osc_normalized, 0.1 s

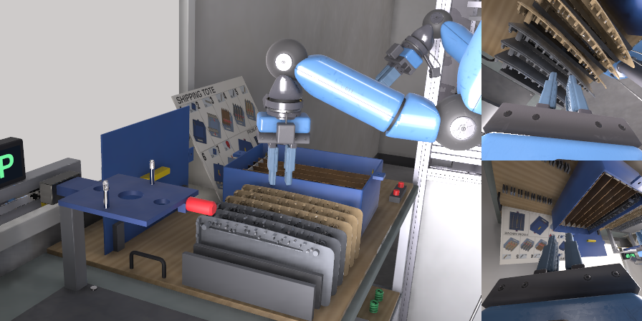R 537 -121 307, 41 53 -75, -79 61 0, 16. L 438 411 203, 0 0 -100, -70 -71 0, 20. Base. Camera -178 1218 549, 64 -71 -30, -74 -67 3

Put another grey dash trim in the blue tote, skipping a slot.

[0.000, 0.000, 0.000, 0.000, 0.000, 0.000, 0.66, -0.101, 0.087, -0.005, 0.000, 0.001, 0.323, 0.58, 0.000, 0.000, 0.000]
